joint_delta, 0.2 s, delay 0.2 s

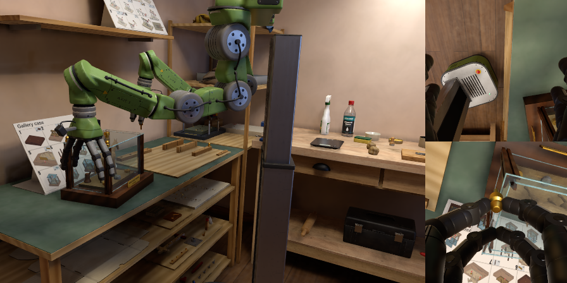R joints -18 -19 69 80 101 165 24, 472 -84 1095, 20 1 -98, -11 99 -1, 8, tips 18 -11 146, 18 13 146, -18 5 146, -18 -6 145. L joints 35 -9 75 46 120 148 -119, 440 450 1045, 0 0 -100, 92 -39 0, 126, tips 18 74 147, 18 -74 147, -18 -74 147, -18 74 147. Torso joints 828. Base. Camera 0 1332 1356, 10 -97 -23, -99 -11 4

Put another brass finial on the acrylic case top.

R468515484501497500531492t500512495i500483492m500484492r500515492 B500500500
